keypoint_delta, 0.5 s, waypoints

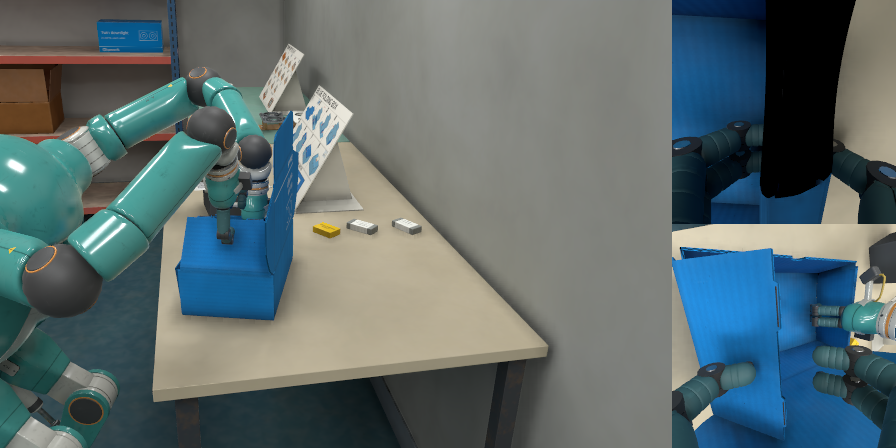R -172 419 1026, 3 84 54, 5 -55 84, 43, tips 0 -30 130, 12 29 130, -12 30 130. L -159 584 1235, 0 100 -2, 6 2 100, 5, tips 0 12 127, 12 -10 129, -12 -10 129. Base. Camera 591, 1 38 93, 100 -3 0

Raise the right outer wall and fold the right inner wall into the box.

R494531374500497502499503495t500500500i500500500m500499500 L500514500498500498498500507t500498500i500502500m500501500 B500500500
